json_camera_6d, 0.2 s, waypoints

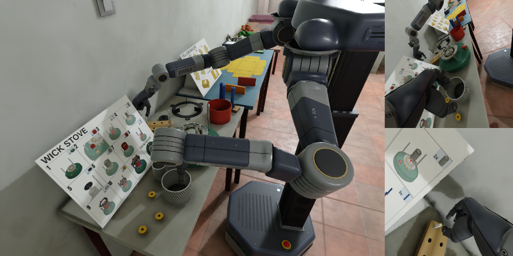R -246 -68 1083, 5 80 59, -100 1 7, 9, tips 15 30 124, 16 64 125, 7 44 74, -10 41 66, -21 39 60. L -33 136 655, 4 80 59, 6 59 -80, 39, tips 15 -20 124, 23 -73 126, 6 -74 126, -10 -40 65, -21 -39 60. Base. Camera 700, -4 -80 -59
{"right": {"position": [-0.246, -0.068, 1.083], "rotation": [-0.046, 0.594, -0.803, -0.998, 0.013, 0.067], "gripper": 0.009, "thumb": [0.015, 0.030, 0.124], "index": [0.016, 0.064, 0.125], "middle": [0.007, 0.044, 0.074], "ring": [-0.010, 0.041, 0.066], "little": [-0.021, 0.039, 0.060]}, "left": {"position": [-0.033, 0.136, 0.655], "rotation": [0.997, -0.067, 0.025, 0.060, 0.592, -0.804], "gripper": 0.039, "thumb": [0.015, -0.020, 0.124], "index": [0.023, -0.073, 0.126], "middle": [0.006, -0.074, 0.126], "ring": [-0.010, -0.040, 0.065], "little": [-0.021, -0.039, 0.060]}, "base": [0.000, 0.000, 0.000]}

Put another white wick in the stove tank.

{"right": {"position": [-0.246, -0.064, 1.087], "rotation": [-0.046, 0.596, -0.801, -0.998, 0.008, 0.064], "gripper": 0.009, "thumb": [0.015, 0.030, 0.124], "index": [0.016, 0.063, 0.125], "middle": [0.007, 0.044, 0.074], "ring": [-0.010, 0.041, 0.066], "little": [-0.021, 0.039, 0.060]}, "left": {"position": [-0.033, 0.136, 0.655], "rotation": [0.998, -0.066, 0.024, 0.058, 0.592, -0.804], "gripper": 0.039, "thumb": [0.014, -0.019, 0.124], "index": [0.023, -0.073, 0.126], "middle": [0.006, -0.074, 0.126], "ring": [-0.010, -0.040, 0.065], "little": [-0.021, -0.039, 0.060]}, "base": [0.000, 0.000, 0.000]}
